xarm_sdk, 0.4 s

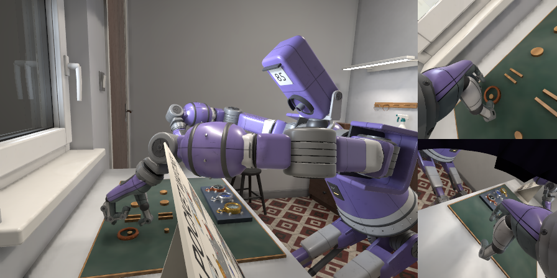R 542 -280 862, -1 1 -100, -34 94 1, 34, tips 15 13 110, 16 81 110, 7 43 74, -10 40 66. L 743 142 814, 0 0 -100, -97 26 0, 34, tips 15 -13 110, 15 -80 111, 6 -43 74, -10 -41 66. Base. Camera 675 717 1114, -21 -96 -15, -98 21 3
right.set_servo_cartesian([541.8, -280.1, 861.5, 179.4, -0.1, -159.8])
right.set_gripper_position(297)
right.move_thumb(15.1, 13.3, 109.9)
right.move_index(15.8, 80.7, 110.4)
right.move_middle(6.6, 43.1, 74.0)
right.move_ring(-10.0, 40.2, 65.8)
left.set_servo_cartesian([743.3, 141.7, 813.6, 179.7, -0.1, -104.9])
left.set_gripper_position(299)
left.move_thumb(14.8, -13.1, 109.8)
left.move_index(15.1, -80.4, 110.9)
left.move_middle(6.3, -43.4, 74.1)
left.move_ring(-9.9, -40.6, 65.6)
base.move(0.0, 0.0, 0.0)

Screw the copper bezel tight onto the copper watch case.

right.set_servo_cartesian([541.9, -280.3, 861.3, 179.7, -0.1, -159.9])
right.set_gripper_position(300)
right.move_thumb(15.2, 13.4, 109.9)
right.move_index(16.5, 80.8, 109.8)
right.move_middle(6.6, 43.1, 74.1)
right.move_ring(-10.0, 40.2, 65.9)
left.set_servo_cartesian([743.4, 141.7, 809.6, 179.7, -0.1, -105.0])
left.move_thumb(14.7, -13.1, 109.8)
left.move_index(15.0, -80.3, 110.9)
left.move_middle(6.3, -43.4, 74.2)
left.move_ring(-9.9, -40.6, 65.7)
base.move(0.0, -0.1, 0.0)
